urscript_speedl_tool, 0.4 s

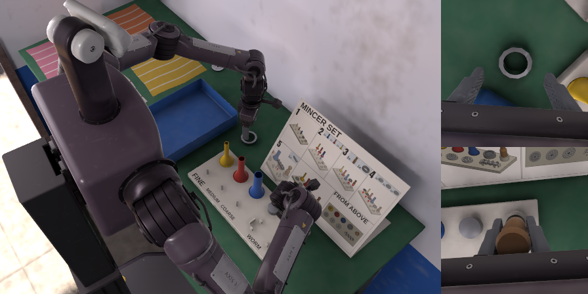R 214 1173 610, 27 94 21, 61 0 -79, 32. L 91 1190 979, 0 100 0, -35 0 -94, 84. Base. Camera 1267, -1 80 60, 100 1 0

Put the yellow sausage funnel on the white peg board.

speedl(in_tool([-0.008, 0.000, 0.025, 0.00, 0.00, 0.00]), a=5) # right
rq_move(194) # right
speedl(in_tool([0.000, 0.000, 0.000, 0.00, 0.00, 0.00]), a=5) # left
rq_move(60) # left
set_base([0.000, 0.000, 0.000])
